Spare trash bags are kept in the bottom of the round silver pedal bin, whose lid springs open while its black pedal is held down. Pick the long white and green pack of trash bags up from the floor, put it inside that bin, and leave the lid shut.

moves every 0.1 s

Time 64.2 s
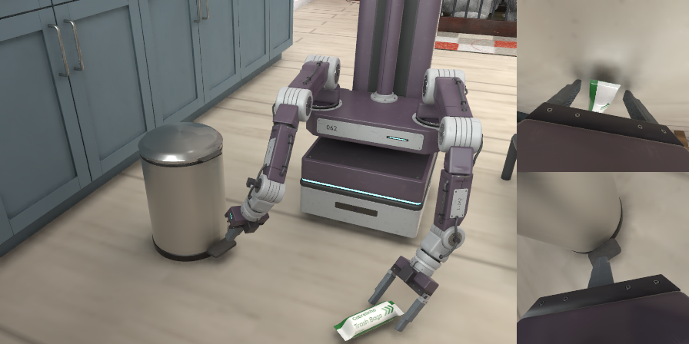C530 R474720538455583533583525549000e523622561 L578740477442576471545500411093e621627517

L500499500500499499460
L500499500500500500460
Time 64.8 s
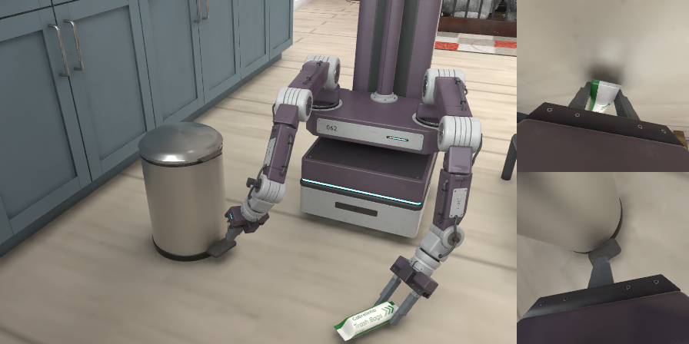C530 R474720538455583533583525549000e523623561 L578740477443577471546500411049e621627518

hold
hold
hold
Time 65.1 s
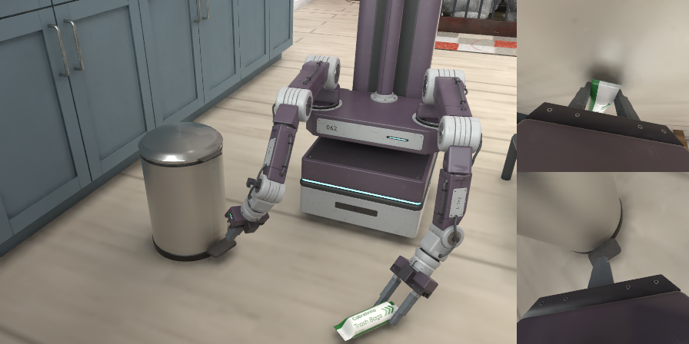C530 R474720538455583533583525549000e523623561 L578740477443577470546500411049e621627518

hold
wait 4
L493486503502498502500
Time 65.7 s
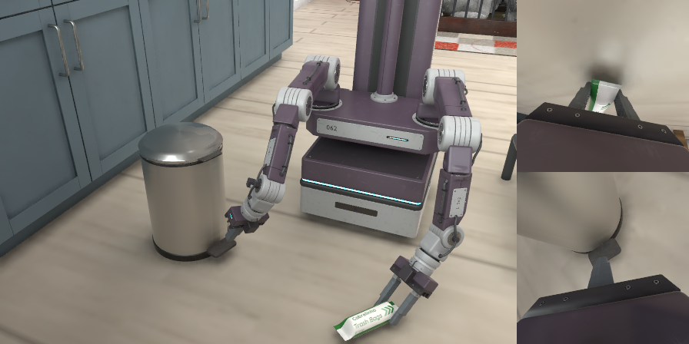C530 R474720538455583533583525549000e523623561 L578740477443577471546500411049e621627518

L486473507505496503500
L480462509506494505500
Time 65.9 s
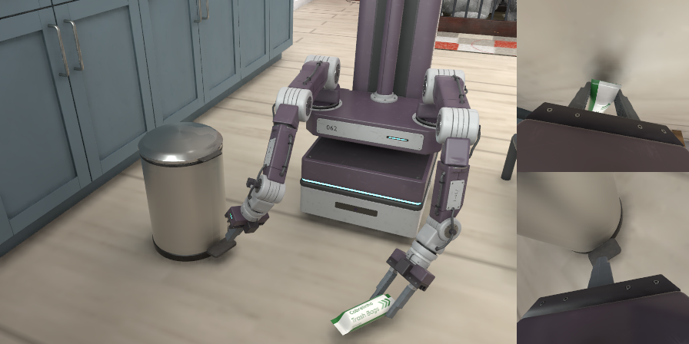C530 R474720538455583533583525549000e523623561 L575733479443577471550505413049e619622518

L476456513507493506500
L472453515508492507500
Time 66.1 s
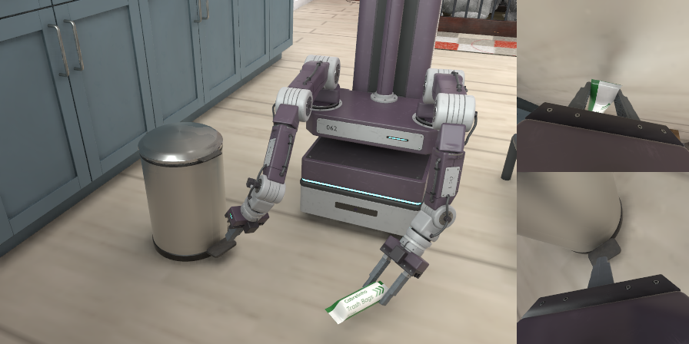C530 R474720538455583533583525549000e523623561 L569723482442576472555511417049e616613519

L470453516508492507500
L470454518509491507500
